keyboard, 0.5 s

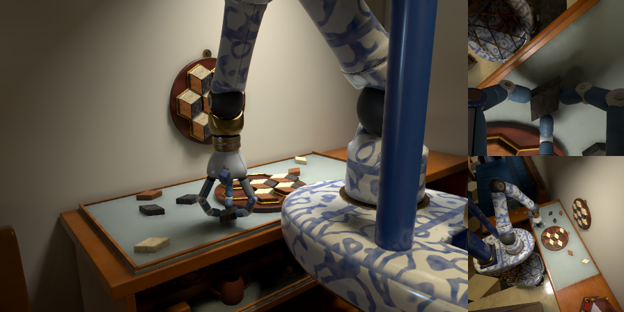R -21 340 795, 0 100 0, -85 0 53, 36, tips 0 -28 133, 22 14 132, -21 13 132. Base. Camera 374, -1 25 97, 100 3 0

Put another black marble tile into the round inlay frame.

> d44 r30 w43 q14 x15 thumb 0 1 -1
